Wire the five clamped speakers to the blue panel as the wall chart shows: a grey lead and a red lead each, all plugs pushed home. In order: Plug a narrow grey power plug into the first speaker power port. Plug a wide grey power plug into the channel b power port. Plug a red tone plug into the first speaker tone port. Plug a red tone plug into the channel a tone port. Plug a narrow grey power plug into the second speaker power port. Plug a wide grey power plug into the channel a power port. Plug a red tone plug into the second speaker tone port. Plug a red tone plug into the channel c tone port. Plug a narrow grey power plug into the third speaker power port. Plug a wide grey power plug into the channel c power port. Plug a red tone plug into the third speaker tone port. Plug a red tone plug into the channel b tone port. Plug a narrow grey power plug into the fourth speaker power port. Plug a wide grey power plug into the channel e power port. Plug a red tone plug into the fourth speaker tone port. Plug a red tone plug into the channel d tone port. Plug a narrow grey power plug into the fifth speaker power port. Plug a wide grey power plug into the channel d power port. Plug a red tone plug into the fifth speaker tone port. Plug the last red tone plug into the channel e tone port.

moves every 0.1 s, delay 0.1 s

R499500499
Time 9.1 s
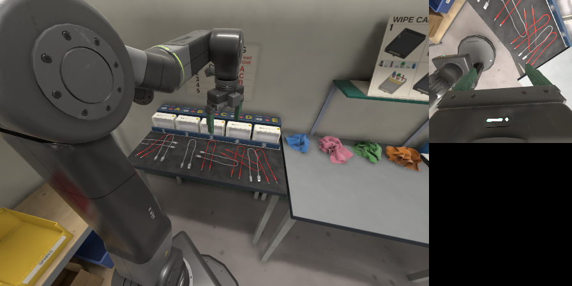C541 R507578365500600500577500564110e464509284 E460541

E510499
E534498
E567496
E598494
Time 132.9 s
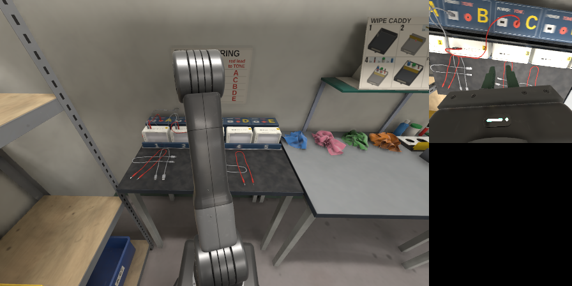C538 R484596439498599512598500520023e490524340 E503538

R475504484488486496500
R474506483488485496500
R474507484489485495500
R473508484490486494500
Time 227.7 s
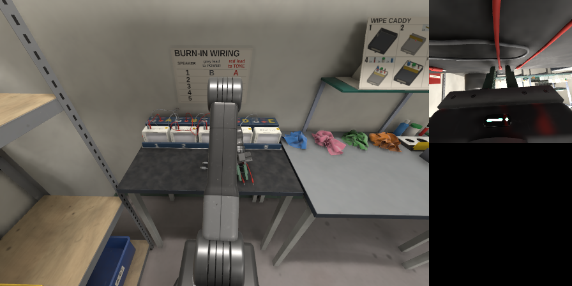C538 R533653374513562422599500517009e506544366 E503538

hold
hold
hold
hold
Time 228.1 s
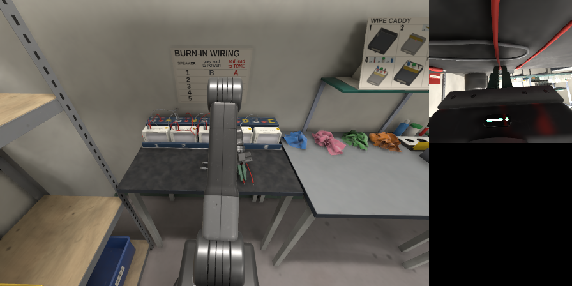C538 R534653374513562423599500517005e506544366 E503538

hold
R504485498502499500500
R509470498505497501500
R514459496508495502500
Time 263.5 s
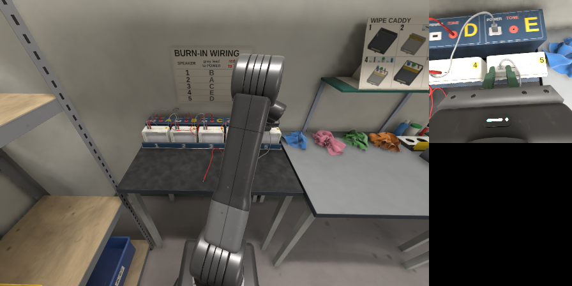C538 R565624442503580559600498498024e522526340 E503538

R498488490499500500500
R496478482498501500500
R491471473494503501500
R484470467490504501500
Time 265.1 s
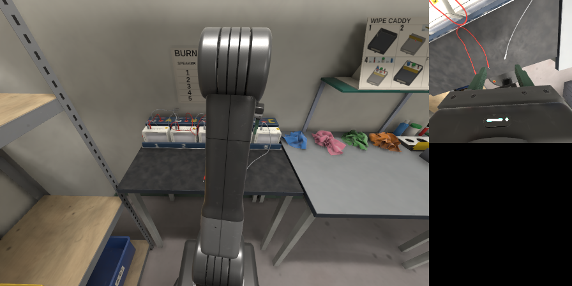C538 R533600398499600493595499469064e506514318 E503538

R487509487488506505534
R493510492491504504500
R497506496495502503500
hold
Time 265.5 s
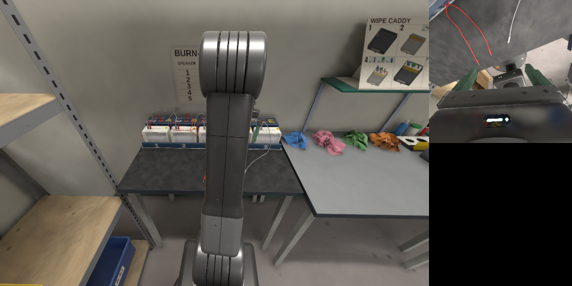C538 R527603392491597476592500462110e506516323 E503538

hold
hold
hold
R504506501496502501460
R510513502491504503460
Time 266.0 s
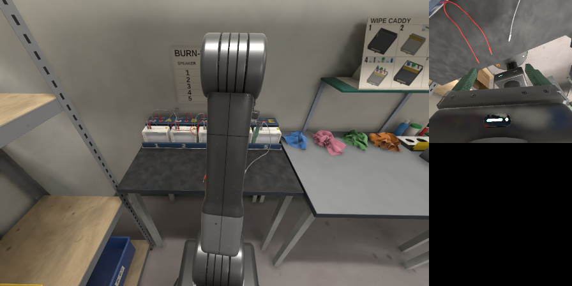C538 R527604392489596475592500461110e506516324 E503538

R515520503488505505460
R517524504487505507460
R517529504487506507460
R518533504487506507460
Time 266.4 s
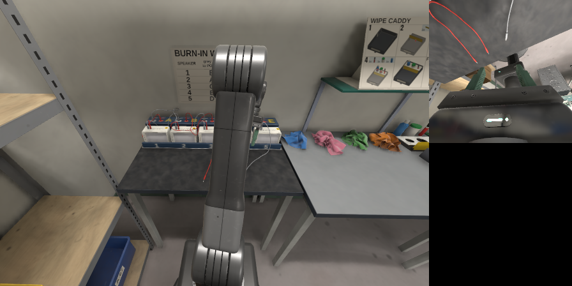C538 R533612393480590460589500455070e512523338 E503538

R516537503487506507460
R515541503488505507475
R511541502490504506500
R507538501492504505500
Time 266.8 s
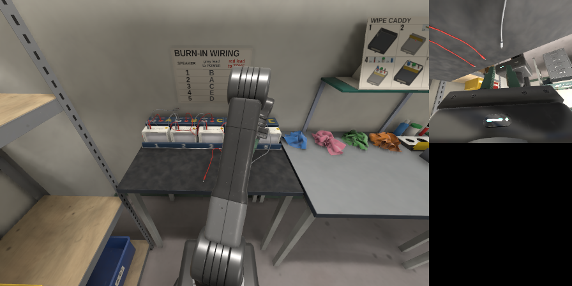C538 R540629395466577446585500447026e522537355 E503538

R503532500495503504500
R501525500497502502500
R500513499
R499504499500500500500
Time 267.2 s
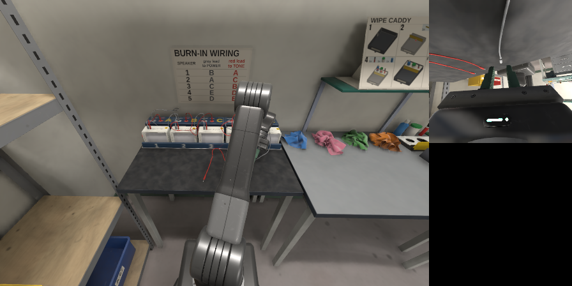C538 R542643396459570441582500443026e527548365 E503538

hold
hold
hold
R500499499
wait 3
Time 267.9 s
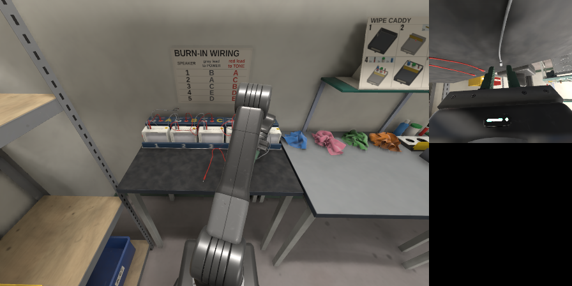C538 R542644396459570441582500443026e528549365 E503538

R494503492496504502500
R490508485493508505500
R489511483493509506500
R489512485494509505500
R491513488496507504500
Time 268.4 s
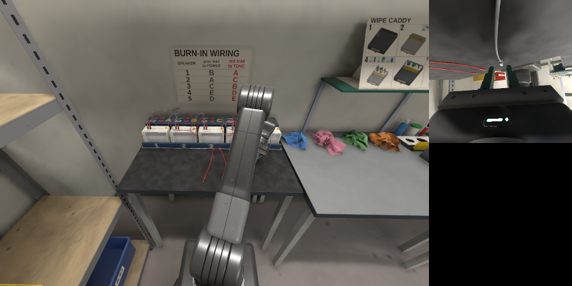C538 R539648391450562440577500436026e530551366 E503538

R495512492498504502500
R498507495
R499502498499500500500
hold
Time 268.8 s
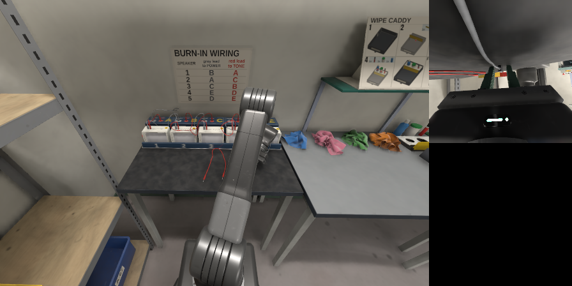C538 R537653387443558441572500431026e532553367 E503538

hold
R499499500501500500474
hold
R499499499500500500500
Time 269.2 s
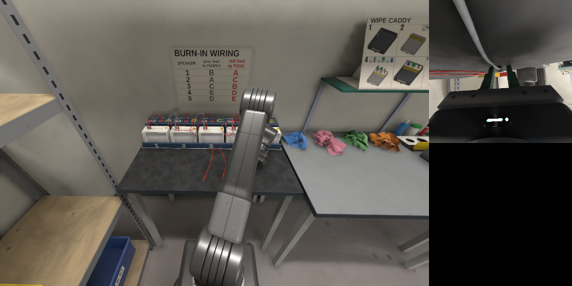C538 R537653387443557441572500431026e532553367 E503538

hold
hold
hold
hold
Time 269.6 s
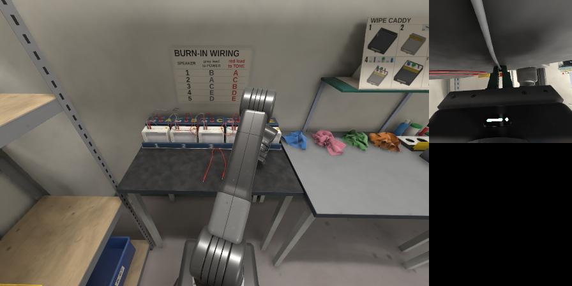C538 R537652387443557441572500431007e532553367 E503538

hold
R499486502502501498500
R498471505504503496500
R497460510506505494500
R496458516508506492500
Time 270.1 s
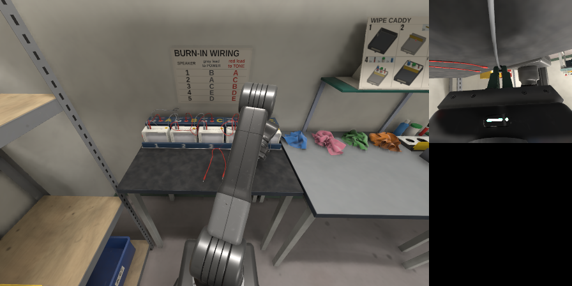C538 R536644389444562445570499429007e531548364 E503538

R495459521509507490500
R494463523510508489500
R494468524510508488500
R494471524510509487500
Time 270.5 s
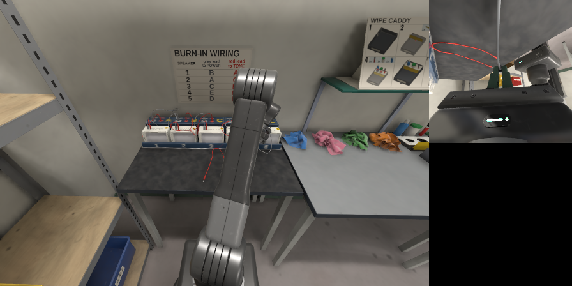C538 R534627399450577460562500421007e525536353 E503538

R495474525510509487500
R494477526509508487500
R494480527508508487500
R494482527508508486500
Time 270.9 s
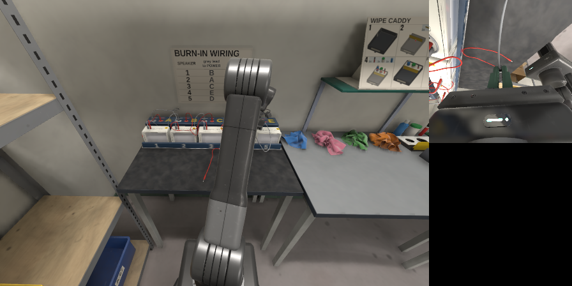C538 R532617410463590477551499414007e518529346 E503538

R495483527508508486500
R495485527508508486500
R495486528507509485500
R494487528506509485500
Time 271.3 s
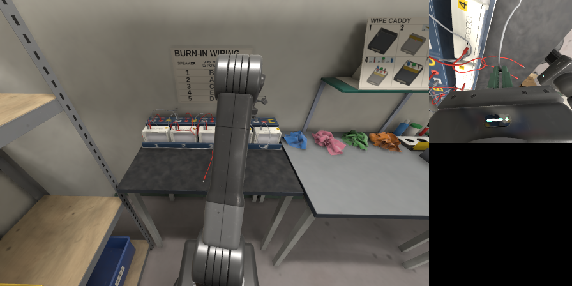C538 R530610423481598491540499408007e512527344 E503538

R494490529506508485500
R495492529506508485500
R495493530505508485500
R495494530505508485500
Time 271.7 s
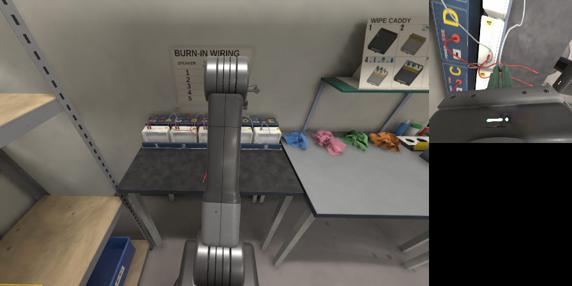C538 R528606436504600500527499404007e506528347 E503538

R495496531504508484500
R495498530503508484500
R495501531503508484500
R495503531503508484500
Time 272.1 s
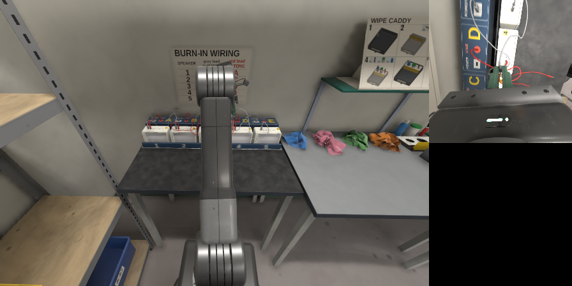C538 R526604450527596503515499401007e499535356 E503538

R495508531502508484500
R496513531501508484500
R497521527501507486500
R498526521501505489500
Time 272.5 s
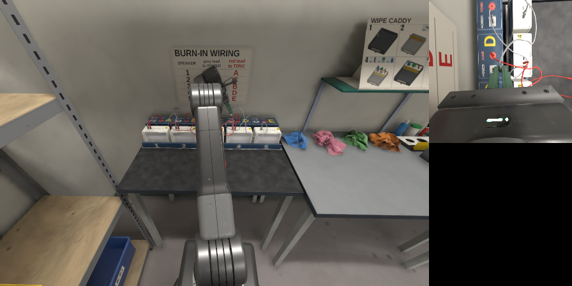C538 R524609464549587500502499400007e492550370 E503538

R499525512500503493500
R499522505500501497500
R500512501
R501503499
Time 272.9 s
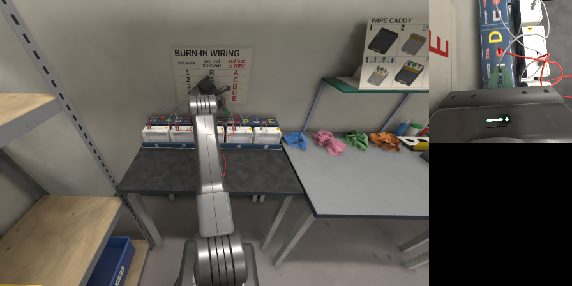C538 R523620469557582498498499400007e489563378 E503538

hold
hold
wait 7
R501500499
hold
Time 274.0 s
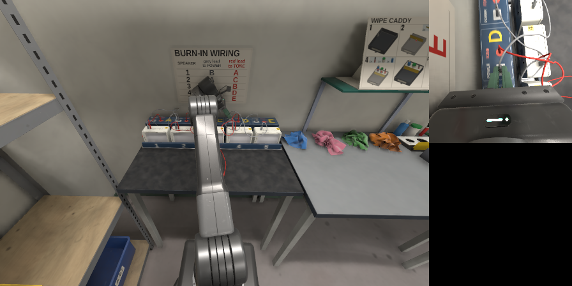C538 R523620469557582499498500400007e489563379 E503538

hold
hold
R501501498501501499500
R501503498
R500505499
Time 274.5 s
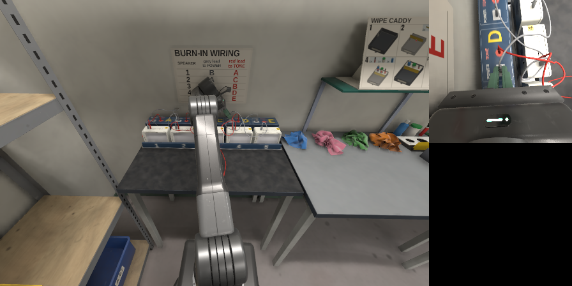C538 R524621469557582499497500400007e489563379 E503538

R500505499
R501506499
R501507499
R501509499
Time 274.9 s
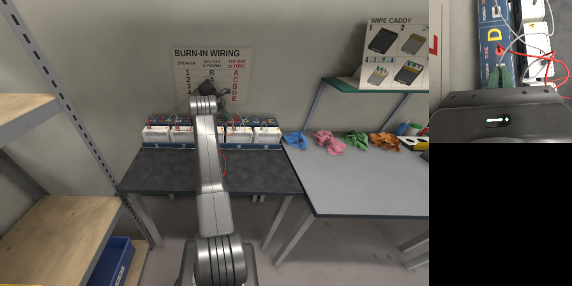C538 R524623469558582499497501400007e489564379 E503538

R500510499
R500509499
hold
hold
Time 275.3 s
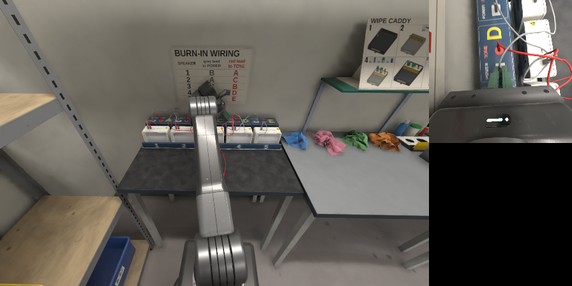C538 R524624470558581499497501400007e489564379 E503538

R501503499
R501501499500500501514
R501500499500500501513
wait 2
R499497498
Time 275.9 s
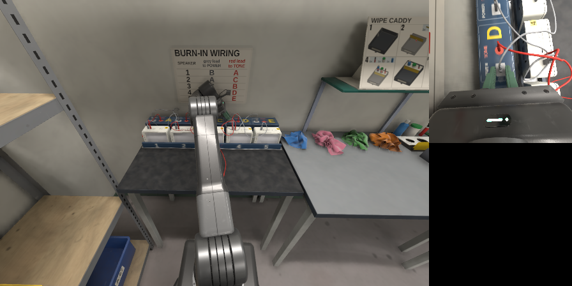C538 R524625469558582499497501400019e489564379 E503538

R492487498500500501500
R484476499500500502500
R478466500500500504500
R475460499500500506500
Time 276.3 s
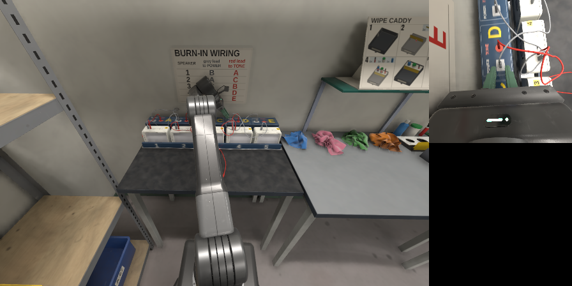C538 R519618469556583499497500400020e488563378 E503538

R473456494500500511500
R475456489500500515500
R482463484500499516500
R487473481500496517500
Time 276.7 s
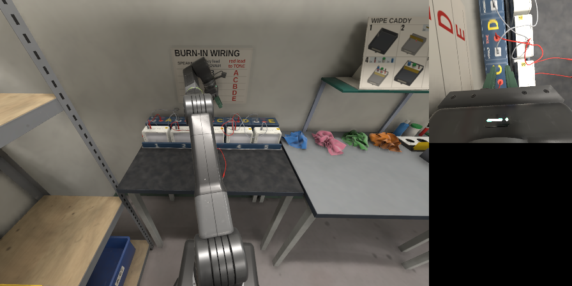C538 R508599467540592499498500400020e485561377 E503538

R494482479500493517500
R498489479499491515500
R500495479498488514500
R501499478498487513500
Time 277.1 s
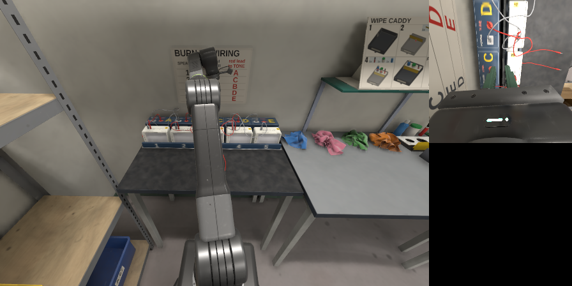C538 R505593458518598502509500400020e490546367 E503538

R503500476498487513500
R503502475497487512500
R503504474497486511500
R503505473496486511500
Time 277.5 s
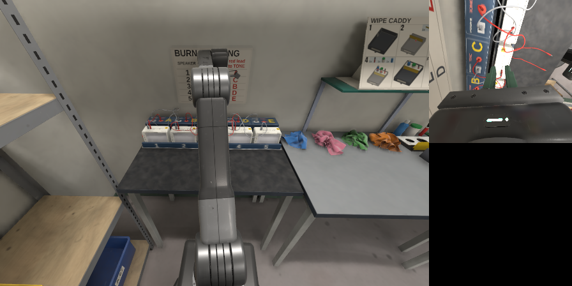C538 R506594448499600500530500405020e496536357 E503538

R504505471495486511500
R504508469495485510500
R504509467494485509500
R504510466494486509500
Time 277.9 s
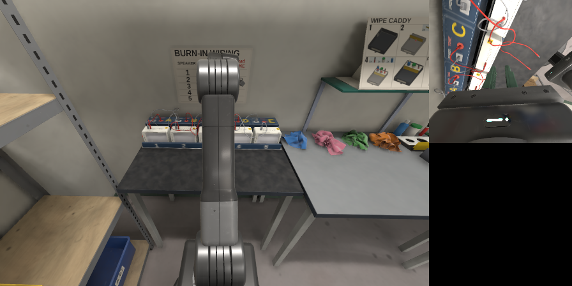C538 R507597435484598491550500414020e501530350 E503538

R504512466493486509500
R504513465493485508500
R504516465492485508500
R504517466492486508500
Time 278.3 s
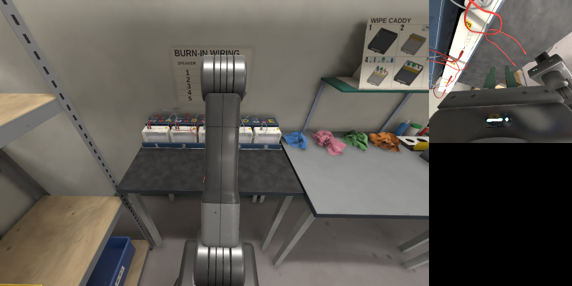C538 R509603420475594477568500427020e504527346 E503538

R505520467492486507500
R505522467491485506500
R504526469490485506500
R503531471490486506500
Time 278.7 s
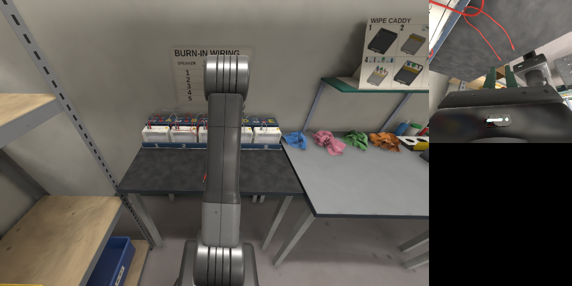C538 R511612406472587459583500444020e505527346 E503538

R503536474490486505500
R503540477490486505500
R503543483490488504500
R502542488491490503500
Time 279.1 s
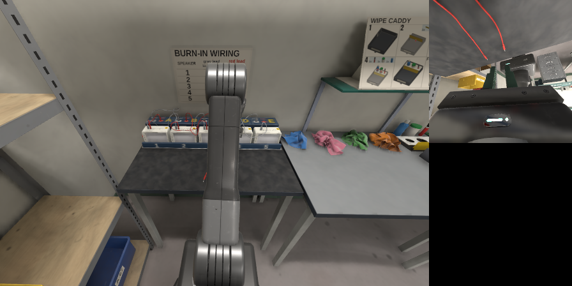C538 R512629396476577441593500462020e506533353 E503538

R501536492493492502500
R500528496495494501500
R500516498497497501500
R500505499499499500500
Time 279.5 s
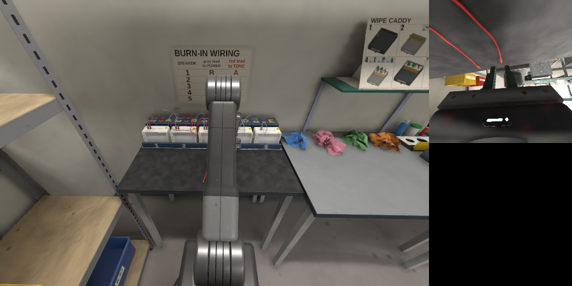C538 R513644393480569431596500473020e505543364 E503538

hold
hold
hold
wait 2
R498505489
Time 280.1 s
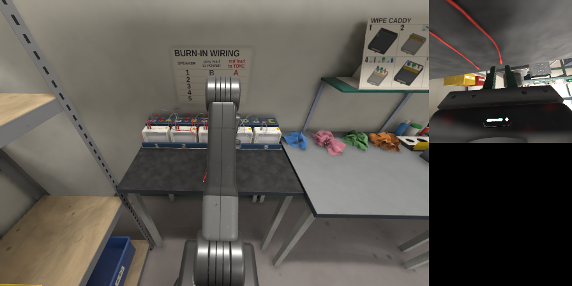C538 R513644393481569430596500473020e505544365 E503538

R495511480501499500500
R495513478
R496513482
R497512489
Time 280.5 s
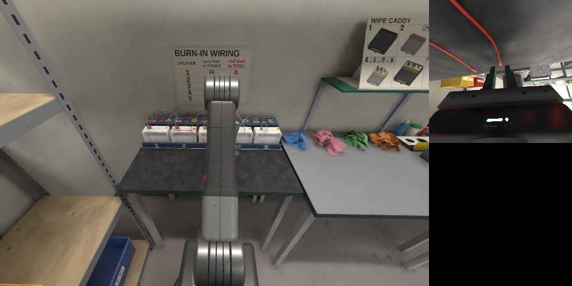C538 R511649386481570431597500474020e504542364 E503538

R498510494
R499505496
R500501498
hold
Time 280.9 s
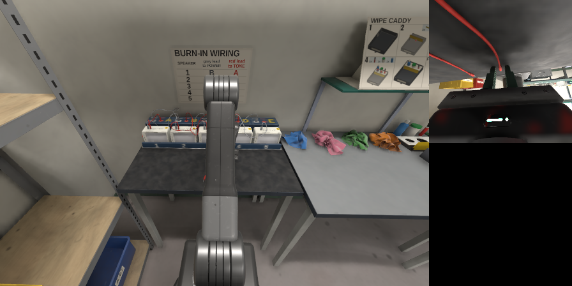C538 R510653383481570431597500474020e504543364 E503538

R500500500500500500481
hold
hold
R500499499
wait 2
